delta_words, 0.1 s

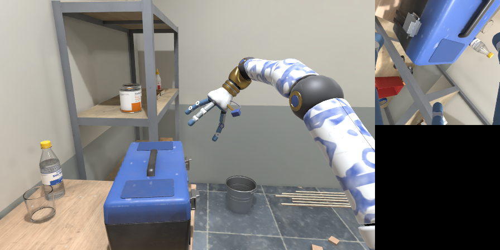R 39 233 767, -66 75 -5, -75 -66 -5, 142, tips 0 -81 147, 71 41 147, -71 42 146. Camera 1385, 0 30 96, 100 0 0

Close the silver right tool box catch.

R right 2 up 2 away 1 tipaway 0t500499499i500500500m500500500
